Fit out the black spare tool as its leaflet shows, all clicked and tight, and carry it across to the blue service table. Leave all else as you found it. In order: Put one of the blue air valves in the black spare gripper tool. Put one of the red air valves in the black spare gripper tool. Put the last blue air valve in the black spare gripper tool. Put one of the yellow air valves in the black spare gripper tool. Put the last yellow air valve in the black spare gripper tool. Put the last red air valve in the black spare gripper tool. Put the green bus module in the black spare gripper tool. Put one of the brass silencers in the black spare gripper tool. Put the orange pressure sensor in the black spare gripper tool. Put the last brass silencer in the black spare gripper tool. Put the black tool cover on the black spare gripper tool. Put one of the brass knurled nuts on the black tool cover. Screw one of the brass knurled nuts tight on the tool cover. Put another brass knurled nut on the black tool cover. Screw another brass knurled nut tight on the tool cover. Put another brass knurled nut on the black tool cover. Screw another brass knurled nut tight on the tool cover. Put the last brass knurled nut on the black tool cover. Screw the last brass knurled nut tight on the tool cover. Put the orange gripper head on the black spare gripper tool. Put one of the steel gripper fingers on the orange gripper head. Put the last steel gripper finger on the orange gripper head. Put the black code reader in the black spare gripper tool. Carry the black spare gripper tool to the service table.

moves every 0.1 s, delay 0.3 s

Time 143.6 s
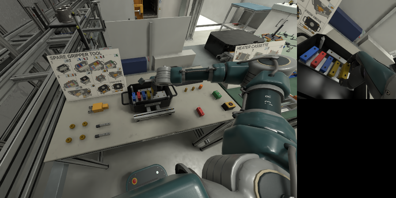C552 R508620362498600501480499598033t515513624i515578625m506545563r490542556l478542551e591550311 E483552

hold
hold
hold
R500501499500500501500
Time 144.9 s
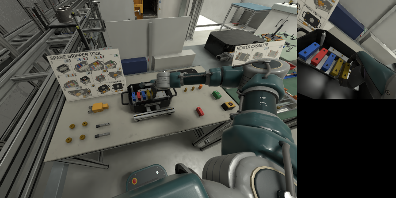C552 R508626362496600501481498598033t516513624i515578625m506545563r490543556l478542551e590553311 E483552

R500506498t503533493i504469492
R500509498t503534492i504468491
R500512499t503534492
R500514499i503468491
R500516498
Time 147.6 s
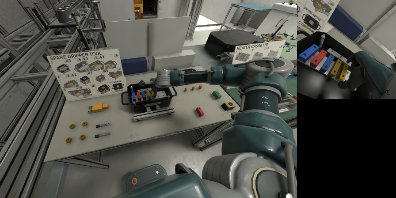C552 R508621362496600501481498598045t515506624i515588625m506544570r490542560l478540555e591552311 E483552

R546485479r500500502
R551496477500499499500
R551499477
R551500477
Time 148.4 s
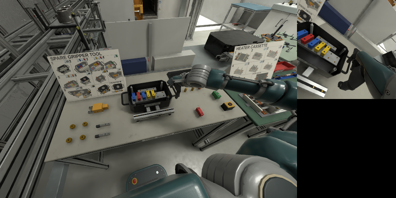C552 R541609348497600502480498598048t515504624i515589625m506544574r490540565l478539559e615553281 E483552

R551501477e506516438
R551505478e502515440
R548511479500499499500
R538525483
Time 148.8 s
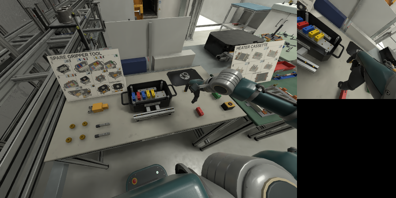C552 R562608340497600502480498598048t515504624i515589625m506544574r490540565l478539559e623559255 E483552

R526535488
R513536494e498503491
R504528498
R499516500
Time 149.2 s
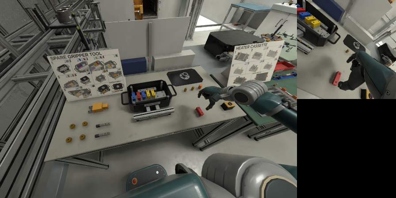C552 R580615333497600502479498598048t515503624i515589625m506544574r490540565l478539559e622564235 E483552

R498508499
hold
hold
R499500500
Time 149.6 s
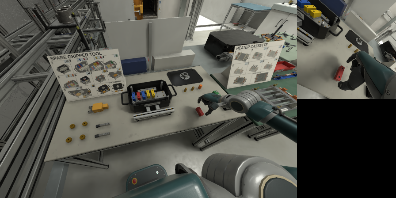C552 R582625331498600502479498598048t515503624i515589625m506544574r490540566l478539559e622564232 E483552

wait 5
R499500500
hold
hold
hold
R499511500
R499521499500501500500t500504500i500495500
R499524499t500506500i500493500
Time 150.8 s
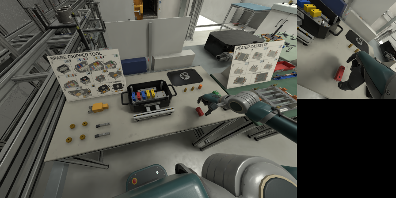C552 R582626332498600502479498598048t515503624i515589625m506544574r490540566l478539559e622564233 E483552

R499518499t500506500i500493500
R499511500t500506500i500494500
R499505500t500505500i500494500
R499502499t500504500i500495500
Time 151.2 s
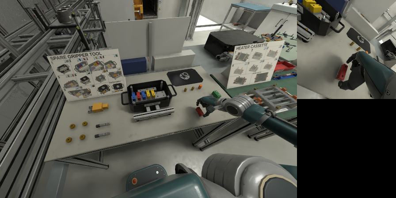C552 R582632332498600501480498598043t515507624i515585625m506544574r490540566l478539559e622564234 E483552

R499501499t500500501i500499500e499504499
Rt501507500i501493500m500500499r500500499l500501499
Rt501514499i502485499m500500497r500500497l501500497
Rt501519497i502481497l501501497
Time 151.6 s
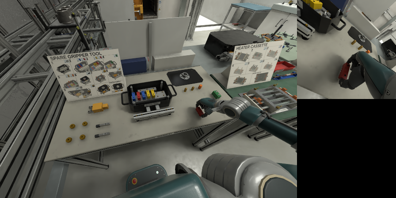C552 R582635332498600502480498598035t515511624i515579625m506544574r490540566l478539559e622564236 E483552

Rm500500497r500500497
Rt501520497i502480496m500500497r500500497l501501498
Rm500500497l500500498
R499498499m500500497r500500497l500500498
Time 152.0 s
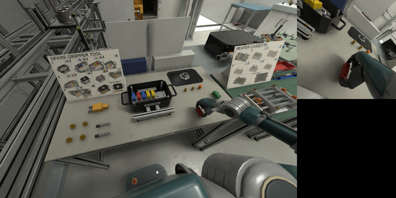C552 R582636332498600502480498598033t515512624i515578625m506544572r490540563l479539557e622565235 E483552

R499484500m500500497l500500498
R498468500m500500497r500501497l500501498
R497453501e499497494
R494447502i502481497m500500497l500501498e500499496
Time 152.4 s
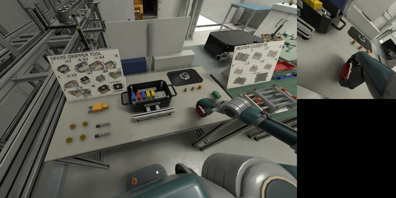C552 R583635331498600501480498598033t515513624i515578625m506544567r490540559l479540554e622565235 E483552

R483450509e502500511
R469461515m500501498r500501499l500501499
R457477522
R451491525
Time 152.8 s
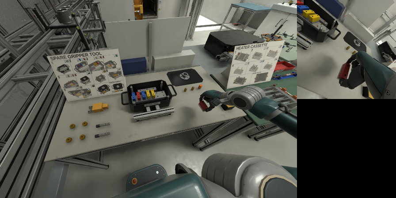C552 R581616332498600502480498598033t515513624i515578625m506544564r490541557l478541552e622564233 E483552

R447498525r499502499
R447499525
R447499524
R448499524
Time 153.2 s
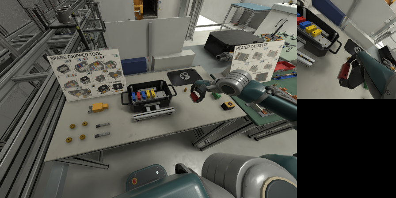C552 R564608341498600501480498598034t515513624i515578625m506545563r490542556l478542551e623561249 E483552

R448499524
R448499524e471484556
R448501524
R450504524
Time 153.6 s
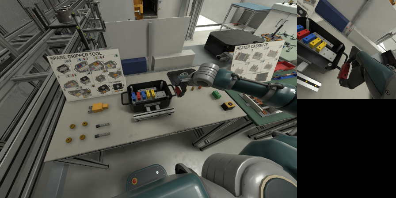C552 R543608351498600501480498598034t515513624i515578625m506545562r489543556l478542551e618554275 E483552

R458518519
R469529513
R483532506
R494526501
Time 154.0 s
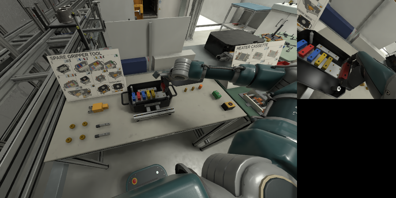C552 R522609361498600501480499598034t515513624i515578625m506545562r489543556l478542551e604548298 E483552

R500516498
R500507498e500501500
Re500499500
R499500499
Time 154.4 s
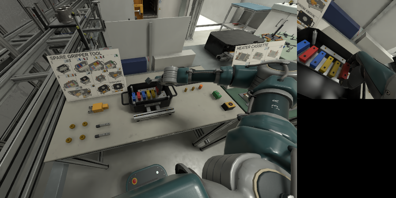C552 R516621364497600501480499598034t515513624i515578625m506545562r489543556l478542551e596551306 E483552

hold
hold
hold
hold
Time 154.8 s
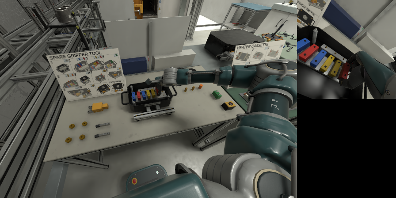C552 R516622364497600501480498598034t515513624i515578625m506545562r489543556l478542551e596551307 E483552

hold
R500499498
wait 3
R499501498500501501500
R499504497499501502500
R499505497499501501500
R500506498
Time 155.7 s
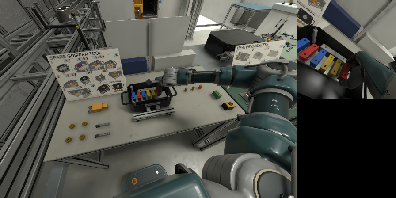C552 R516622364497600501480498598034t515513624i515578625m506545562r489543556l478542551e596551307 E483552

R499506499
R499506498
R499503498
hold
